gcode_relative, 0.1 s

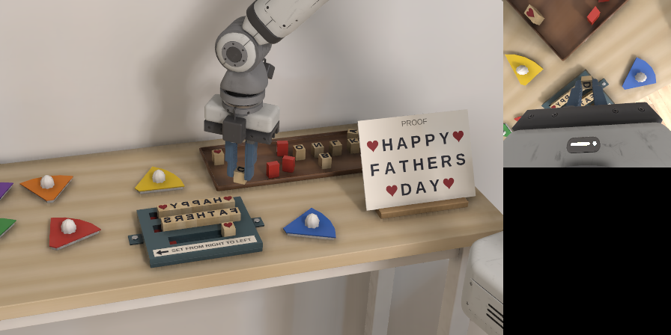R 526 352 77, 5 -1 -100, -74 -67 -3, 19. Base. Camera -492 886 743, 76 -41 -50, -47 -88 1

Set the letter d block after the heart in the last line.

G91 G1 X-14.0 Y15.9 Z0.3 A0.6 B-0.8 C-10.8 S0.0
